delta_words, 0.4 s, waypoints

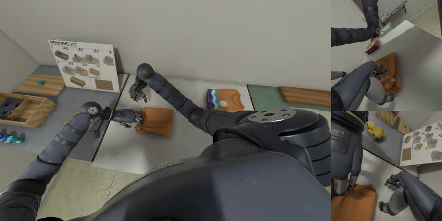R -147 539 382, 21 98 -8, -91 22 34, 46, tips 15 16 124, 21 78 126, 4 78 125, -13 78 122, -28 80 109. L -172 573 234, 17 99 2, -98 17 -13, 49, tips 15 -15 124, 21 -79 126, 4 -79 125, -13 -79 122, -28 -81 109. Base. Head -25 60. Camera 639, 0 87 50, 100 0 0

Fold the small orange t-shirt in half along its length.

R left 7 down 54 near 17 tipaway 1 ccw 2 tipleft 2 close 1t500500500i500499500m500500500r500500500l500500500 L down 21 close 1t500500500i500499500r500501500l500499500 B500500500
